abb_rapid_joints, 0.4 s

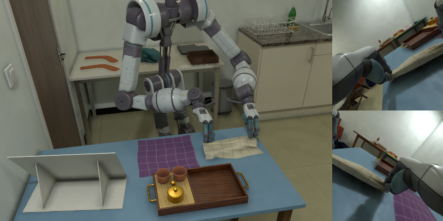R joints 7 21 -29 117 -39 -77 66, 571 -202 64, 37 -22 -90, 78 -46 43, 0, tips 21 49 154, 30 60 154, 6 62 155. L joints 37 33 -55 100 9 -33 37, 690 2 63, 37 -22 -90, -77 46 -43, 0, tips 21 -47 154, 31 -65 155, 6 -64 154. Torso joints 561. Base. Camera 1432 -1080 944, -70 51 -50, 60 80 -4
T_ROB_R: MoveAbsJ [6.9,20.7,-29.4,116.8,-39.3,-76.8,66.0], vmax, fine, tool0;
T_ROB_R: g_MoveTo 0.0;
T_ROB_R: Set_thumb [20.7,48.7,153.7];
T_ROB_R: Set_index [30.5,59.7,154.0];
T_ROB_R: Set_middle [6.0,61.6,155.2];
T_ROB_L: MoveAbsJ [36.8,32.8,-54.6,99.5,9.4,-33.4,36.7], vmax, fine, tool0;
T_ROB_L: g_MoveTo 0.0;
T_ROB_L: Set_thumb [20.8,-47.2,153.9];
T_ROB_L: Set_index [30.5,-64.5,155.3];
T_ROB_L: Set_middle [6.3,-63.7,154.2];
Set_torso [561.3];
Set_base [0.0,0.0,0.0];

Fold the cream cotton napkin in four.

T_ROB_R: MoveAbsJ [2.2,20.2,-33.7,113.6,-55.1,-72.5,76.3], vmax, fine, tool0;
T_ROB_R: Set_thumb [23.0,67.9,146.8];
T_ROB_R: Set_index [29.1,49.2,149.7];
T_ROB_R: Set_middle [6.6,54.4,151.5];
T_ROB_L: MoveAbsJ [25.1,31.8,-46.6,99.3,-3.4,-20.8,39.6], vmax, fine, tool0;
T_ROB_L: Set_thumb [23.1,-66.5,147.2];
T_ROB_L: Set_index [29.2,-50.8,150.3];
T_ROB_L: Set_middle [5.8,-58.9,151.9];
